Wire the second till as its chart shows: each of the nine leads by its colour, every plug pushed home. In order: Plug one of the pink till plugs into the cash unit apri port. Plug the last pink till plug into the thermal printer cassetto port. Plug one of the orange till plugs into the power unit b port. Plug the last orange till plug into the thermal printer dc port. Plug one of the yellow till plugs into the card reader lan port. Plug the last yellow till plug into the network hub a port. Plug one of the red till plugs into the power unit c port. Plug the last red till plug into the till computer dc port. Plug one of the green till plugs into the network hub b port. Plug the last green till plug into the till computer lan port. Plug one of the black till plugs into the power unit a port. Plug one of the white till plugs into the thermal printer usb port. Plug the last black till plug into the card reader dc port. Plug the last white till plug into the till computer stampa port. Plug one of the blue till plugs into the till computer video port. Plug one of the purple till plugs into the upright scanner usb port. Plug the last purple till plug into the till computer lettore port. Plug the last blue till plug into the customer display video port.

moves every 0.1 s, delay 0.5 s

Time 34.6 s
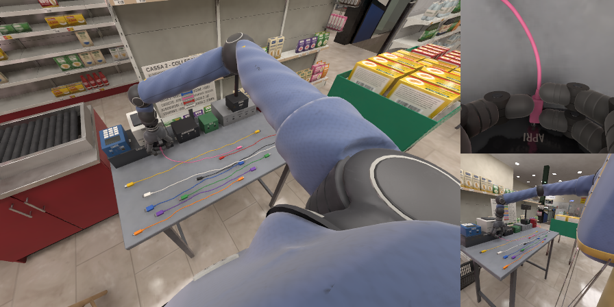C550 R399683402492600505417496444004t500485658i515511659m485513660e506554397 E464550

hold
R498498502t500511493i500493496m500490495
R499498499t500502498i500502499m500499498
R500499498t500491500i500511501m500510500
R500498499500500500500t500487502i500515501m500511500
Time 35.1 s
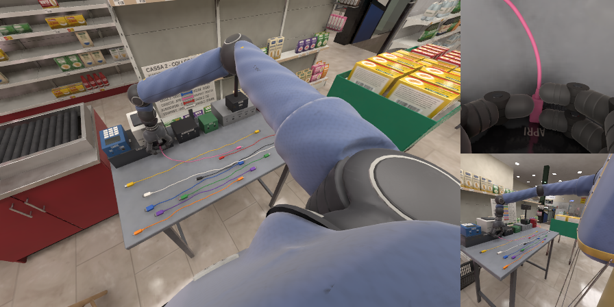C550 R398683405492600505417496444004t500485658i515511659m485513660e504555397 E464550

R500496498t500486503i500514502m500514501
R500493497t500493501i500507501m500512501
R502488495m500510501
R504484492t500501499
R507480486m500499500
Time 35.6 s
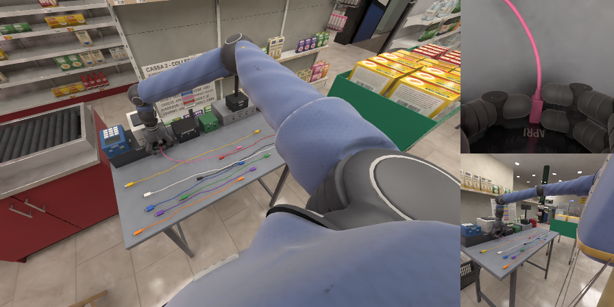C550 R399683404492600505417496444018t500478658i515519659m485518659e506555397 E464550

R510477479m500496500
R515478471500502500500e514488503
R521481464500506500500e516490503
R531487463499513499500e521496504
R541492468499520499500
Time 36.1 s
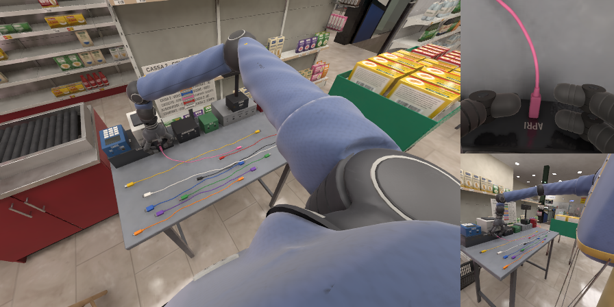C550 R401677400491600505417496444034t500472659i515526660m485531660e509551397 E464550

R550497485499524499500
R558501502499526499500
R560501514499526499500
R559502518500525499500
R557502518500525499500
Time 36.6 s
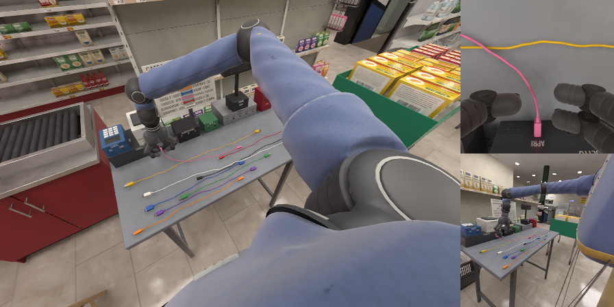C550 R415669384492599507409496460032t500472659i515526660m485527660e521547400 E464550

R557501518500525498500
R557501518500525498500
R558501519500525499500
R558502519500525499500
R558502518500525499500
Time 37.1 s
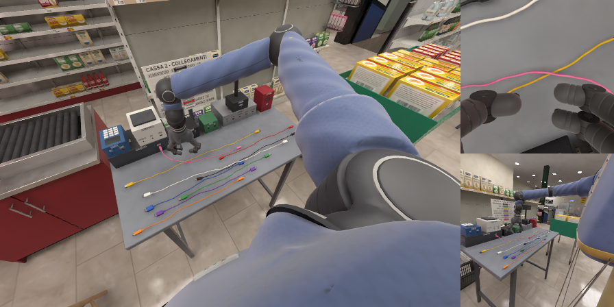C550 R446670391497600509400496507032t500472659i515526660m485527660e549551402 E464550

R557501518500525499500
R555501518500524499500
R550502516500522499500
R545504514500520499500
R537507511500517499500
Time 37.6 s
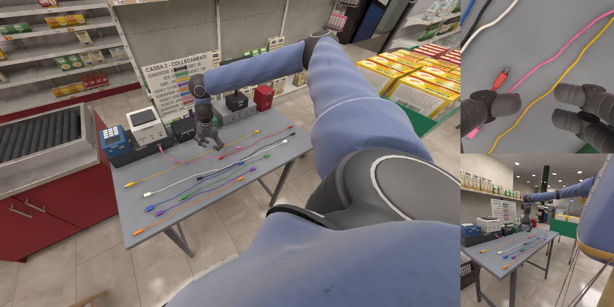C550 R477672402502600509414497551032t500472659i515526660m485527660e577553398 E464550

R529511508500513499500
R518513505500508500500
R509513502500505500500
R502508500e490474506
hold
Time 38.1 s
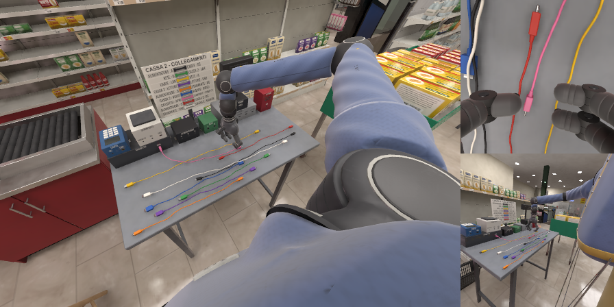C550 R502674411506600507441498581032t500472659i515526660m485527660e598556390 E464550

hold
hold
R501499498
hold
hold
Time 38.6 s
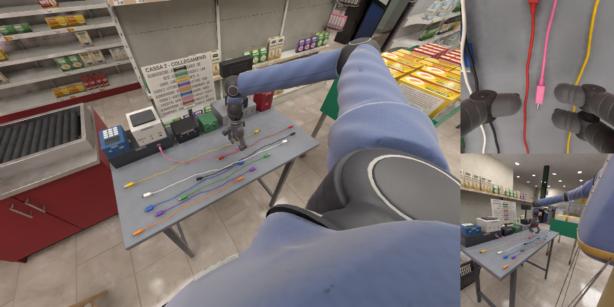C550 R507680413507600506448499586032t500472659i515526660m485527660e598551390 E464550

R500505500500501500500t500504500i500495500m500495500
R501513501500503500500
R501517502500503500500t500504500i500495500m500495500
R501517501500503500500t500503500i500497500m500497500
R500514499t500499500i500499500m500499500
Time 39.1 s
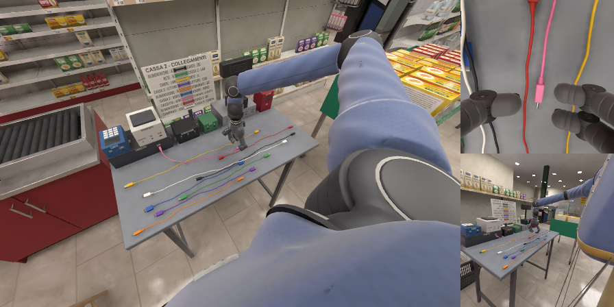C550 R508680413507600506448499586032t500472659i515526660m485527660e598551390 E464550

R500509499t500501498i500497499m500497499
R500503499t500502500i500499500m500499500
R499500500t500502499i500498499m500498499
R498498502500499500500t500501500i500501500m500500501
R497498504500497500500t500501500
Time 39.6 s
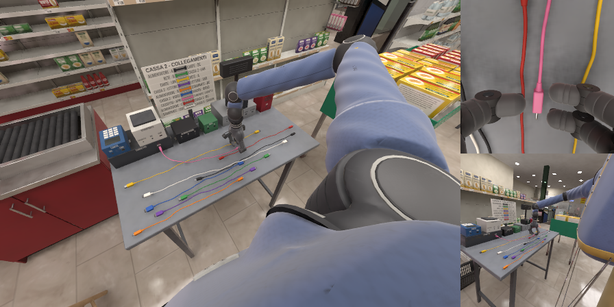C550 R508689414507600505452500588022t500477659i515521660m485521660e596555391 E464550

R496498505500496500500
R497499505501496500500
R498501502e498500501
R500503499e498499501
R500502498500500500500e497501501
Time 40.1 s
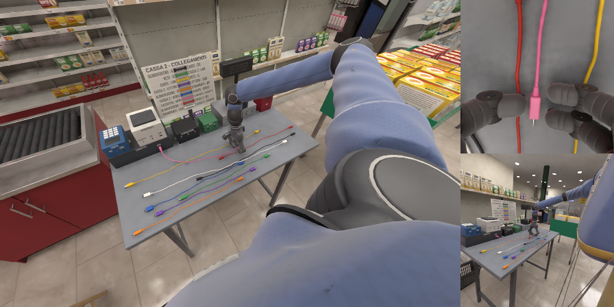C550 R507690415507600505450500587019t500478658i515520660m485520660e595555391 E464550

hold
hold
hold
R499499498t500505501i500496501m500494500
R498499497
